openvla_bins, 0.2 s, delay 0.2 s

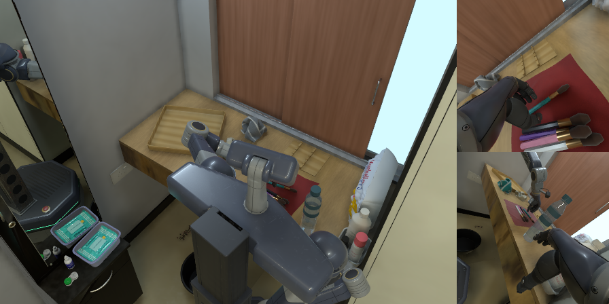R 342 393 1470, -5 45 89, -20 -88 43, 96, tips 15 -12 123, 21 106 124, 4 106 125, -13 107 122, -28 104 102. L 216 129 1806, 3 68 73, -47 66 -59, 32, tips 15 -23 125, 21 -69 125, 4 -69 125, -13 -69 122, -28 -72 109. Base. Camera 2235, -1 -70 -72

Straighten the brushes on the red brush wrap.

128 128 128 128 128 128 255 128 128 128 128 128 128 128 128 128 128 128 128 128 128 128 129 132 134 128 128 128 74 127 129 128 128 127 128 128 128 128 128 128 128 128 128 128 128 128 128
